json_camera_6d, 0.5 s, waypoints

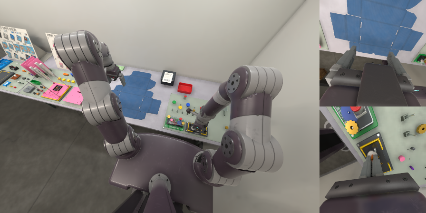R 242 140 729, 0 50 86, 49 -75 44, 7. L -288 -162 715, 0 50 87, 97 21 -12, 94. Base. Camera 753, 0 -50 -87
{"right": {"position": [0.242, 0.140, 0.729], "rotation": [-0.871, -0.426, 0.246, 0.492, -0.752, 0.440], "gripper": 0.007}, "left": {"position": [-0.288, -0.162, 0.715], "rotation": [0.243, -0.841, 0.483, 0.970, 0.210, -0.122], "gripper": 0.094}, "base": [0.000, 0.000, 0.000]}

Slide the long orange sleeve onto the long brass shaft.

{"right": {"position": [0.242, 0.141, 0.730], "rotation": [-0.875, -0.419, 0.241, 0.484, -0.756, 0.440], "gripper": 0.018}, "left": {"position": [-0.288, -0.162, 0.715], "rotation": [0.243, -0.841, 0.483, 0.970, 0.210, -0.121], "gripper": 0.094}, "base": [0.000, 0.000, 0.001]}
